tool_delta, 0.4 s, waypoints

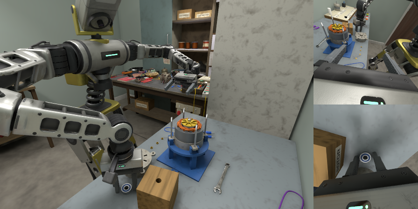R -102 413 334, 0 100 0, -99 0 -14, 41. L 93 228 717, -56 35 -75, -80 0 60, 110. Base. Camera 426, -1 39 92, 100 2 0

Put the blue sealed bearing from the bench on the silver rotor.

R500500497500500500460 B500500500
